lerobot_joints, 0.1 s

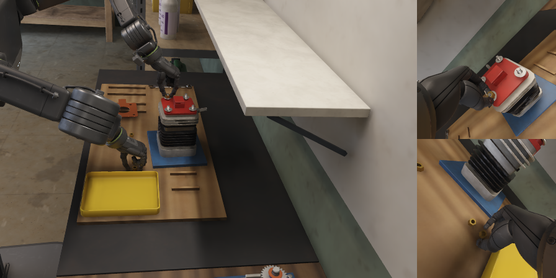R joints 87 37 -127 123 22 -65 107, 432 -104 24, 0 0 -100, 99 13 0, 14, tips 12 20 104, 13 58 105, 6 36 62, -8 34 56, -18 33 50. L joints 112 24 -120 106 64 -56 86, 545 33 195, 0 0 -100, -99 15 0, 2, tips 9 -28 104, 13 -48 105, 5 -37 55, -8 -34 50, -18 -33 46. Torso joints 779. Base. Camera 370 -1063 751, 24 81 -54, 97 -22 10
{"right_j1.pos": 86.9, "right_j2.pos": 37.1, "right_j3.pos": -126.8, "right_j4.pos": 123.5, "right_j5.pos": 22.3, "right_j6.pos": -64.7, "right_j7.pos": 106.6, "right_grip.pos": 18, "right_thumb_x.pos": 12.5, "right_thumb_y.pos": 20.2, "right_thumb_z.pos": 104.2, "right_index_x.pos": 12.9, "right_index_y.pos": 58.0, "right_index_z.pos": 104.8, "right_middle_x.pos": 5.5, "right_middle_y.pos": 36.4, "right_middle_z.pos": 62.3, "right_ring_x.pos": -8.1, "right_ring_y.pos": 33.6, "right_ring_z.pos": 55.8, "right_little_x.pos": -17.9, "right_little_y.pos": 32.6, "right_little_z.pos": 49.7, "left_j1.pos": 112.1, "left_j2.pos": 23.6, "left_j3.pos": -119.7, "left_j4.pos": 105.9, "left_j5.pos": 64.0, "left_j6.pos": -56.1, "left_j7.pos": 86.2, "left_grip.pos": 3, "left_thumb_x.pos": 9.3, "left_thumb_y.pos": -27.7, "left_thumb_z.pos": 104.2, "left_index_x.pos": 13.3, "left_index_y.pos": -48.3, "left_index_z.pos": 105.1, "left_middle_x.pos": 5.4, "left_middle_y.pos": -36.8, "left_middle_z.pos": 55.4, "left_ring_x.pos": -8.2, "left_ring_y.pos": -33.5, "left_ring_z.pos": 50.5, "left_little_x.pos": -17.8, "left_little_y.pos": -33.3, "left_little_z.pos": 45.5, "t1.pos": 778.6, "forward.pos": 0.0, "left.pos": 0.0, "turn_left.pos": 0.0}

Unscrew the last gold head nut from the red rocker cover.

{"right_j1.pos": 86.9, "right_j2.pos": 37.2, "right_j3.pos": -126.8, "right_j4.pos": 123.4, "right_j5.pos": 22.4, "right_j6.pos": -64.7, "right_j7.pos": 106.6, "right_grip.pos": 19, "right_thumb_x.pos": 12.3, "right_thumb_y.pos": 19.7, "right_thumb_z.pos": 104.1, "right_index_x.pos": 12.9, "right_index_y.pos": 58.9, "right_index_z.pos": 105.9, "right_middle_x.pos": 5.4, "right_middle_y.pos": 35.8, "right_middle_z.pos": 61.5, "right_ring_x.pos": -8.1, "right_ring_y.pos": 33.6, "right_ring_z.pos": 55.9, "right_little_x.pos": -17.8, "right_little_y.pos": 32.6, "right_little_z.pos": 50.0, "left_j1.pos": 112.1, "left_j2.pos": 18.0, "left_j3.pos": -119.1, "left_j4.pos": 103.3, "left_j5.pos": 66.7, "left_j6.pos": -67.9, "left_j7.pos": 102.6, "left_grip.pos": 0, "left_thumb_x.pos": 15.3, "left_thumb_y.pos": -48.5, "left_thumb_z.pos": 96.4, "left_index_x.pos": 17.2, "left_index_y.pos": -29.8, "left_index_z.pos": 96.7, "left_middle_x.pos": 5.4, "left_middle_y.pos": -36.7, "left_middle_z.pos": 54.2, "left_ring_x.pos": -8.2, "left_ring_y.pos": -33.6, "left_ring_z.pos": 49.4, "left_little_x.pos": -17.7, "left_little_y.pos": -33.8, "left_little_z.pos": 44.3, "t1.pos": 778.1, "forward.pos": -0.1, "left.pos": 0.1, "turn_left.pos": 0.0}
